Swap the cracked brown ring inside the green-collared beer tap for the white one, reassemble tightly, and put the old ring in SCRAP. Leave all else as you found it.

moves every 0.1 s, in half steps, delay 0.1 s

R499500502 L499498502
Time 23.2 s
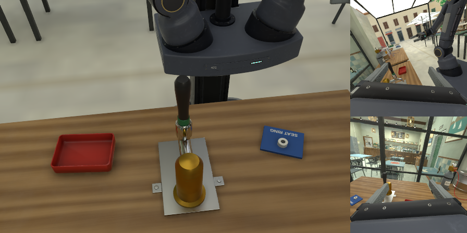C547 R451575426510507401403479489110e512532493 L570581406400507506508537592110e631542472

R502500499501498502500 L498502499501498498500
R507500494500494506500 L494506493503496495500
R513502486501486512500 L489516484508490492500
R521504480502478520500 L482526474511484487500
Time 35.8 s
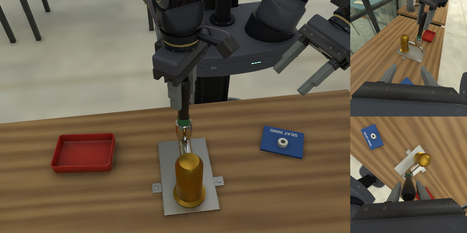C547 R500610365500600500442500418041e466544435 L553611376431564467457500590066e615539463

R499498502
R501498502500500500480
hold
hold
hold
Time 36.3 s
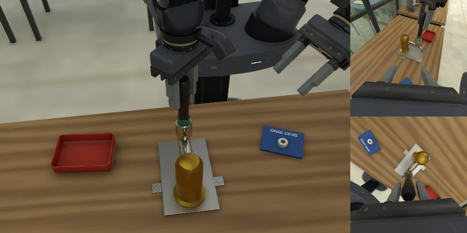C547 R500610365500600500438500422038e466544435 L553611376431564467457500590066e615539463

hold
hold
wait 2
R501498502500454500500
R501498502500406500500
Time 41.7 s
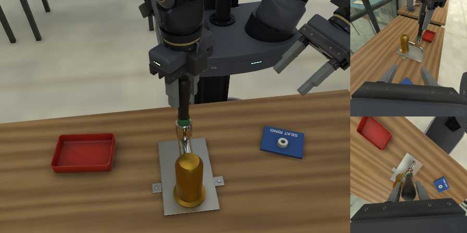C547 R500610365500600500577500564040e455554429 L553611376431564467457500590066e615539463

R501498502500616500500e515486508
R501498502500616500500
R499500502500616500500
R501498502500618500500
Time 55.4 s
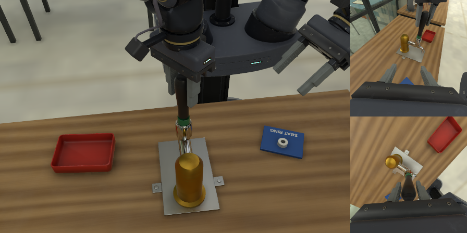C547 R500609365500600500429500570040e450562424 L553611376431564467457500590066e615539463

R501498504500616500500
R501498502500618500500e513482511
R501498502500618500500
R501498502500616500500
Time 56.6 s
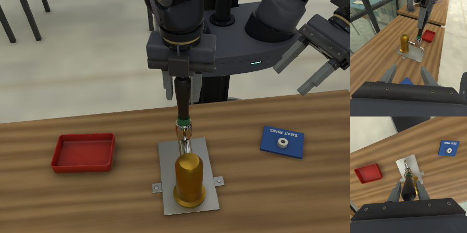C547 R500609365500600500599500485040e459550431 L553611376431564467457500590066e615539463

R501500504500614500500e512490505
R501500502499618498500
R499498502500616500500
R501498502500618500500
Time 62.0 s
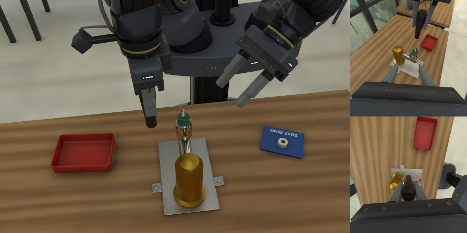C547 R482609357500600500481500598030e448562426 L520613369436569467454500589049e596540451

R434554471500538500500 L407500480501498496500
R436556472500538500500 L420502483501498498500
R441558475500536500500 L445502490501498498500
R442564477499536502500 L463500496
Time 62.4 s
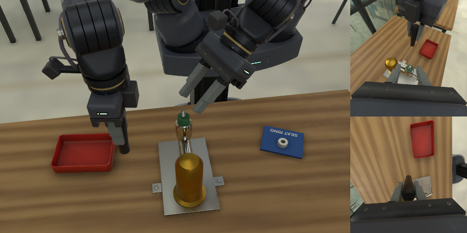C547 R468621350501600500509500600030e444567425 L501614364438571467453500588043e579544446

R447570480499538502500e481540484 L485498498
R455572481500538500500 L498496501
R465576485500536500500
R474580489500534500500
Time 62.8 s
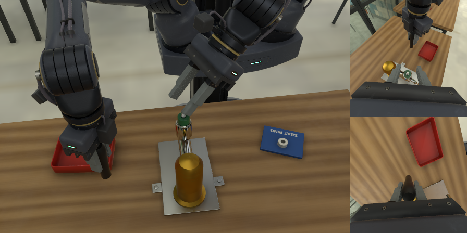C547 R457637346500600500535500594030e440574423 L498614364439572467452500588043e575546445

R486570496498526501500
R496554499498518501500
R501534502500510500500
R501522502500504500518
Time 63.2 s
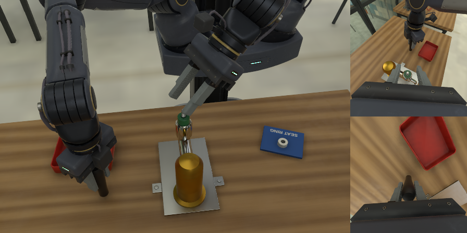C547 R454650344500600500551500586030e438580421 L498614364439572467452500588043e575546445

hold
hold
hold
hold
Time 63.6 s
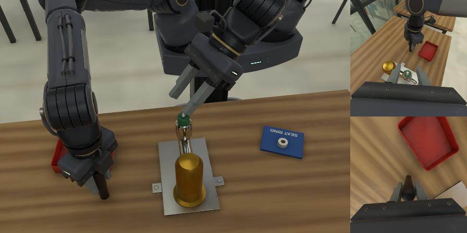C547 R454652344500600500551500586039e438581420 L498614364439572467452500588043e575546445

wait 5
L502498501
R502496501
hold
L503498503
hold
R502496501 L503500503500500500496
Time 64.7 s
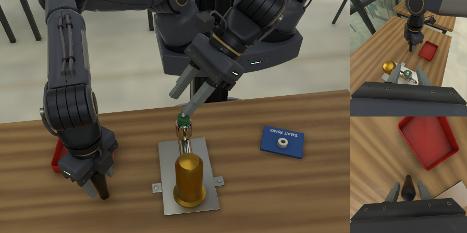C547 R454652344500600500551500586048e438581420 L498614364439572467452500588043e575546445

R502482501 L502510501
R501462504 L502526501
R501432504e507480504 L503540503
R502414501e512476505 L504546505
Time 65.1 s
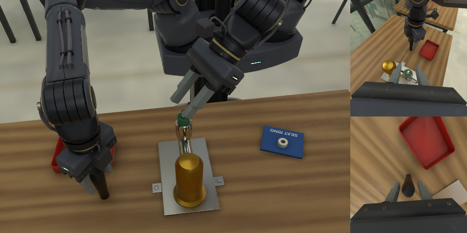C547 R454647344500600500551500586048e439579421 L498617363439572467452500588039e575546445

R502424501e513480501 L505534503
R502448501 L502520501
R501474504
hold
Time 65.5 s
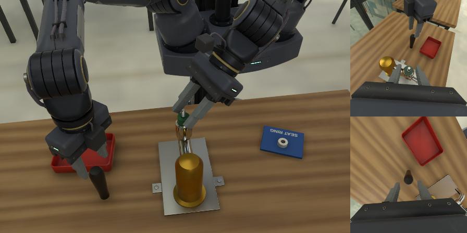C547 R454635344500600500551500586048e441575422 L499624364439572467452500588039e576548442

L502498501
R501498502 L503500503500500500478
hold
hold
hold
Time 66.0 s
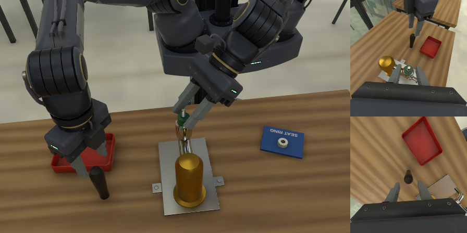C547 R454634344500600500551500586048e441574422 L499624364439572467452500588039e576548442

hold
hold
hold
hold
R503492503500506500504 L502484501500500500494
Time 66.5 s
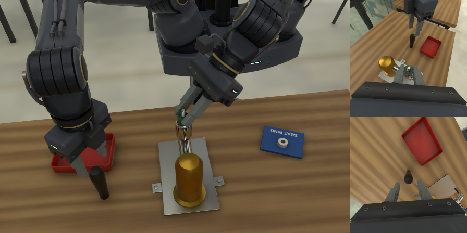C547 R454634344500600500551500586048e441574422 L499624364439572467452500588022e576548442

R507484504500512500500 L502468501
R517472508500522500500 L501448502
R527466513500532500500 L501438504
R534466519500538500500 L511448509
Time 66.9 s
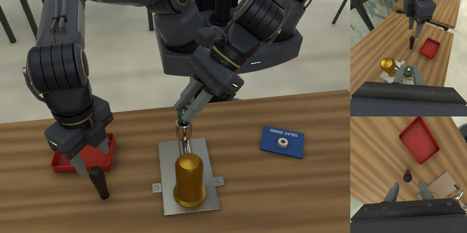C547 R456631345500600500558500581052e442573422 L499619364439572467452500588022e575547444

R539470520500540500500 L523472516500504500500
R543472521500540500500 L543504528498506501500
R545474521500540500500 L560534537500508500500
R545476521500540500500 L570556543501510502500
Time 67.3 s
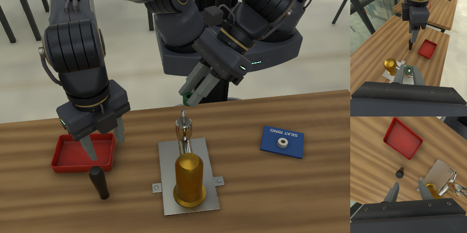C547 R463625348500600500579500562052e444567425 L503613366438572468454500589022e580543447

R543476521500540500500e510484506 L572568542500512500500
R544478523500540500500 L570576543500512500500
R546478525500542500500 L568582543500510500500
R546480523500542500500 L561584539500510500500
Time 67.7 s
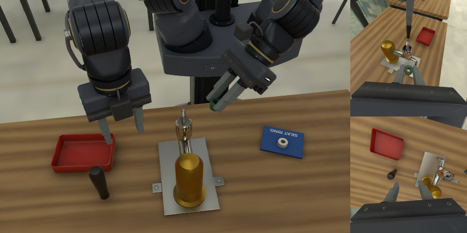C547 R471621352500600500592500540052e447562427 L516624374436572472460500592022e594544446

R546480523500542500500 L555592534502512499500e564544461
R548482522500540500500 L543596528502512499500
R548482522500540500500 L535598521500510500500
R546484525500540500500 L521586515500508500500
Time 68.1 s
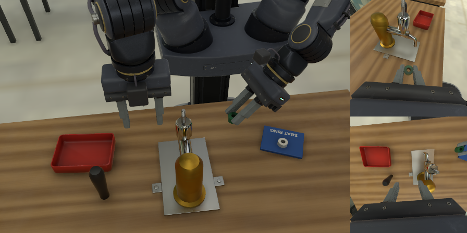C547 R482617357500600500600500507052e450557429 L529645381434572478469500595022e607552439

R546486525499542498500 L511570509500506500500
R546490525499540498500 L504544505500504500500
R548494522500540500500 L502526501
R548502522500540500500 L501512502
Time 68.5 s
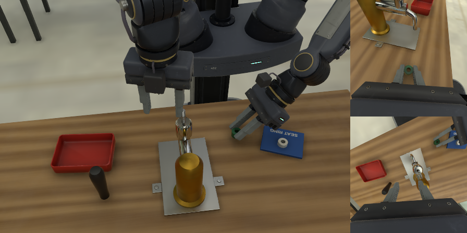C547 R491614361500600499598500478052e454553430 L531660384433572481473500596022e612563431

R541518520502540499500e510500493
R527546515502532499500e501510487
R515570508500522500500
R503576503
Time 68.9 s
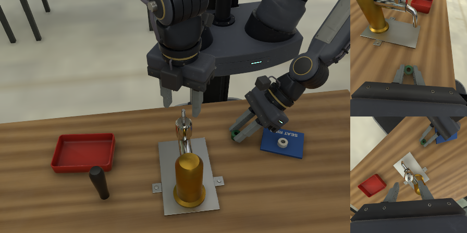C547 R500618365500600500588500453052e457553430 L531662384433572481473500596022e613564430

R501566502
R501544502499500498500
R501524502
R499510502
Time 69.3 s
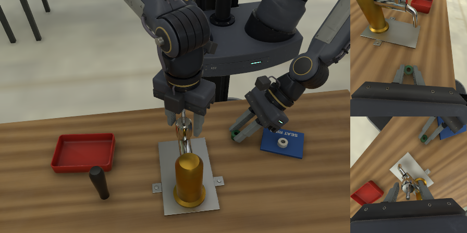C547 R500632365500600500586500449052e456555427 L531662384433572481473500596022e613564430

R501502502
hold
R501498502500500500473 L501498502500500500517
R501498502
hold
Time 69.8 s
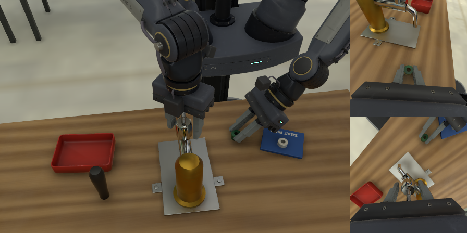C547 R500634365500600500586500449052e455556427 L531662384433572481473500596022e613564430

hold
hold
hold
hold
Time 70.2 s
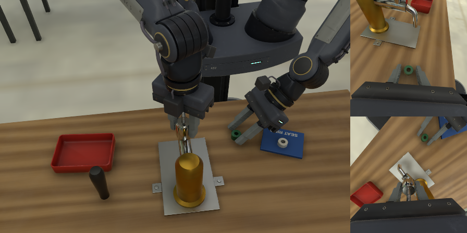C547 R500634365500600500586500449035e455556427 L531662384433572482473500596039e613564430

hold
R502498501500458500500 L507490502
R502498501500414500500e485520490 L514476504
R502498501498392501500 L525460508
R502498501498390501500 L530448510
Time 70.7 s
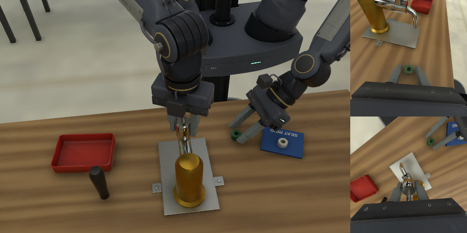C547 R500634365500600500597500474035e454557426 L533660384433572481473500596039e613562432

R502498501500390500500e482524488 L527454509
R502498501500394500500 L517470508
R502498501498392501500 L510484506
R502498501498390501500e485526490
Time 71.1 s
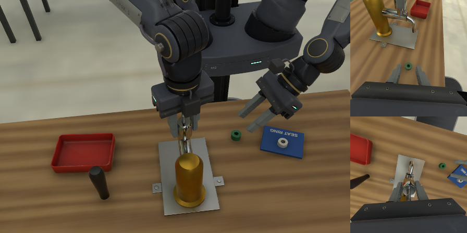C547 R500634365500600500588500548035e451561424 L538651385433572481473500596039e615555439

R502498501500392500500
R502498501500392500500
R502498501500392500500e487524489
R502498501500392500500
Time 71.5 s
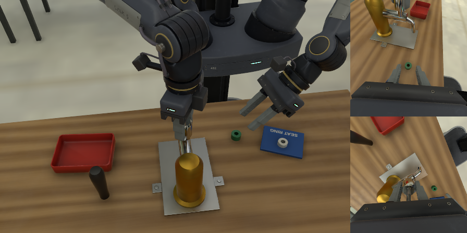C547 R500634365500600500538500593035e448566423 L538651385433572481473500596039e615555439

R502498501500392500500e487528489
R502498501500394500500 L501500502
R502498501500392500500
R502498501500394500500e490528488
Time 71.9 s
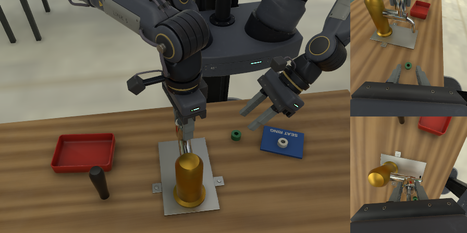C547 R500634365500600500454500589035e445571421 L538651385433572482473500596039e615555439

R502498501500394500500
R502498501500392500500
R502498501500392500500e493526490
R502498501500390500500
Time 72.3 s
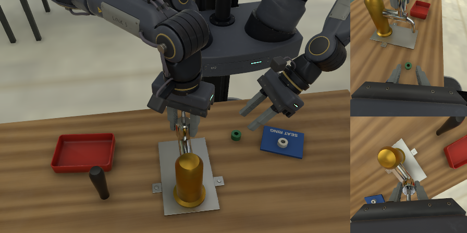C547 R500633365500600500406500533035e444575419 L538651385433572481473500596039e615555439

R502498501500392500500
R502498501500398500510e495526491
R502498501500434500500
hold
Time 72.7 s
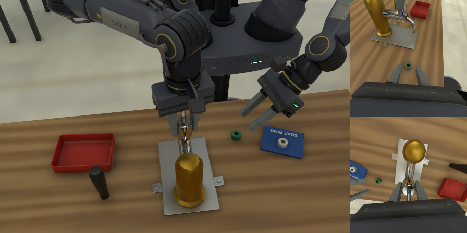C547 R500633365500600500406500466035e442580417 L538651385433572482473500596039e615555439

hold
hold
hold
R501498504500506500500
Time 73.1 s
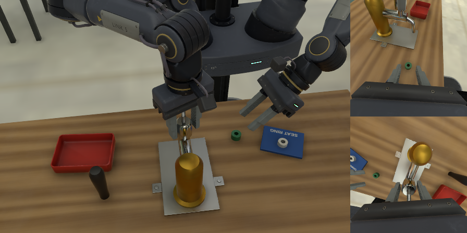C547 R500633364500600500414500449045e442581417 L538651385433572482473500596039e615555439

R501498504500542500500
R501498502500580500500 L501498502
R501498502500600500500e504482507
R501498502500604500500
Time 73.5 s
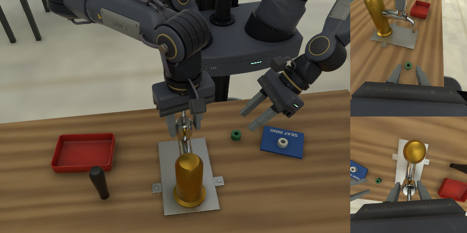C547 R500633365500600500406500466045e443579418 L538651385433572482473500596039e615555439

R501498502500604500500e506482507
R501496502500606500500
R501498504500604500500e506480507
R501498502500604500500
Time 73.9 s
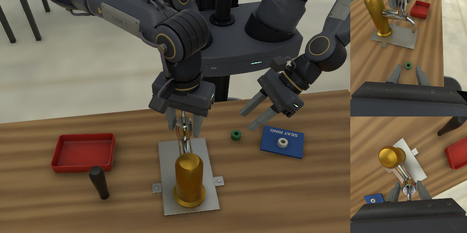C547 R500633365500600500412500548045e444575419 L538651385433572482473500596039e615555439

R501498502500606500500
R501498502500604500500e510480507
R501498502500606500500
R501498502500604500500e512482505
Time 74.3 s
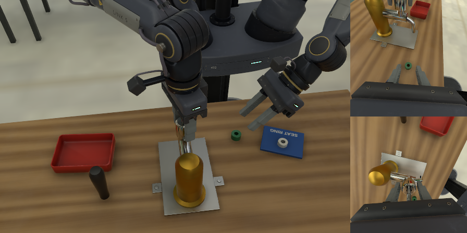C547 R500633365500600500468500595045e446570421 L538651385433572482473500596039e615555439

R501498502500606500500
R501498502500604500500
R501498502500604500500e514482506
R501498502500604500500
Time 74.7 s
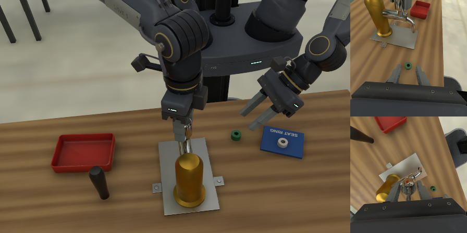C547 R500633365500600500542500591045e448565423 L538651385433572482473500596039e615555439

R501498502500604500500
R501496502500598500500e514484504
R501498502500564500500
R501500502500526500500
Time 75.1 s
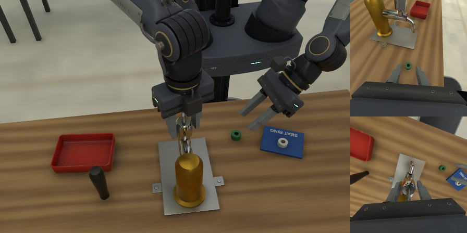C547 R500633365500600500592500540045e451561425 L538651385433572482473500596039e615555439

hold
R499498504500500500480
hold
R501498502
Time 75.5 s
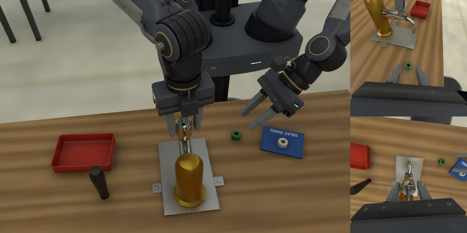C547 R500633365500600500596500528045e451560425 L538651385433572482473500596039e615555439

hold
hold
hold
hold
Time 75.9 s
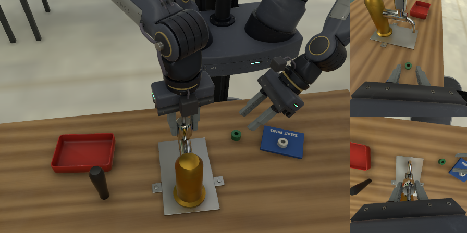C547 R500633365500600500596500528035e451560425 L538651385433572482473500596039e615555439

hold
R502498501500458500500
R502498501500416500500
R502498501500394500500e484524488
R502498501500394500500
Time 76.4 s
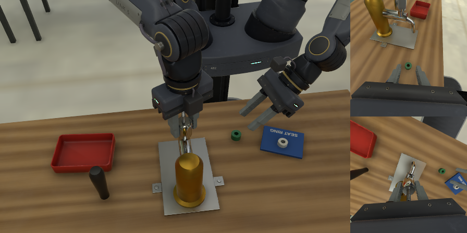C547 R500633365500600500584500554035e451562424 L538651385433572482473500596039e615555439

R502498501500392500500
R502498501500392500500e487528489
R502498501500392500500
R502498501500394500500
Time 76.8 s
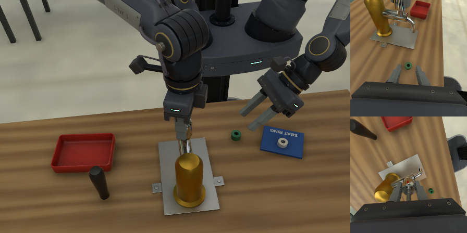C547 R500633365500600500524500597035e448566422 L538651385433572482473500596039e615555439

R502498501500392500500e487526489
R502498501500392500500
R502498501500392500500
R503498503499392498500e489528491
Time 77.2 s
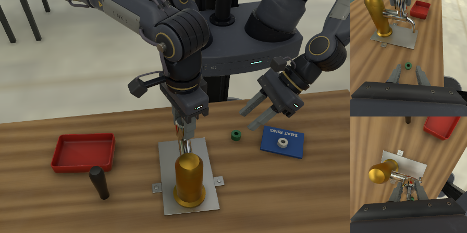C547 R500633365500600500443500582035e445571421 L538651385433572482473500596039e615555439

R503498503499394498500
R503498503500394500500
R503498503500396500500e493528490
R502498501500394500500
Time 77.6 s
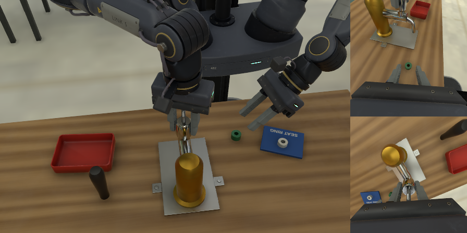C547 R500633365500600500405500530035e444575419 L538651385433572482473500596039e615555439

R502498501500394500500
R502498501500402500510e495524491
R501498502500436500500
hold
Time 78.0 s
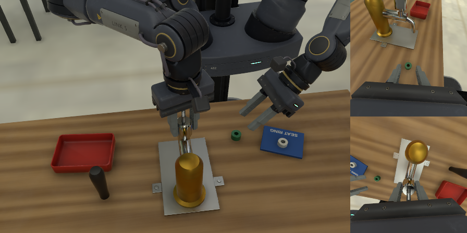C547 R500633365500600500412500452035e442580417 L538651385433572482473500596039e615555439

R501498502500496500500
hold
hold
R501498504500508500500
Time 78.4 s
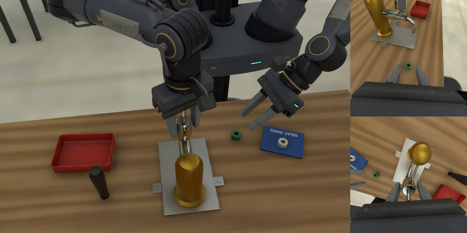C547 R500633365500600500414500448045e442581417 L538651385433572481473500596039e615555439

R501498504500546500500
R501498502500588500500e505482505
R502498501500614500500
R502498501500618500500e506480507
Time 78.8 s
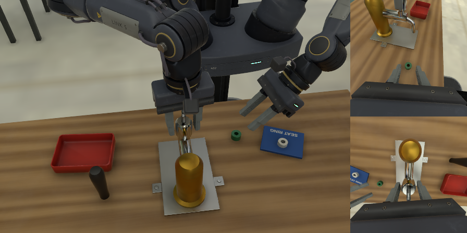C547 R500633365500600500401500488045e442579418 L538651385433572482473500596039e615555439

R501498502500616500500
R501498502500618500500
R501498502500616500500e508476508
R501498504500616500500
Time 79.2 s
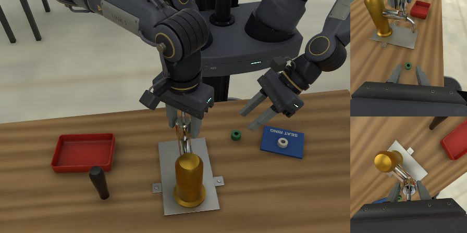C547 R500633365500600500424500565045e444574420 L538651385433572482473500596039e615555439

R501500502500618500500e510480507
R501498502500618500500
R501498502500618500500e514478506
R501496502500616500500
